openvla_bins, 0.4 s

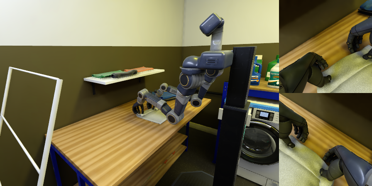R 110 143 1402, -5 100 7, -82 -8 56, 29, tips 15 25 124, 21 69 126, 4 69 125, -12 69 122, -28 71 109. L 11 173 1311, 22 90 36, 67 13 -73, 28, tips 15 -26 125, 21 -69 126, 4 -68 125, -13 -69 121, -28 -71 109. Base. Camera 1354, -3 -96 -28

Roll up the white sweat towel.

128 131 129 128 128 128 76 128 128 128 128 128 128 128 128 128 128 128 128 128 128 128 128 132 129 126 128 128 76 128 128 128 128 128 128 128 128 128 128 128 128 128 128 128 128 128 128
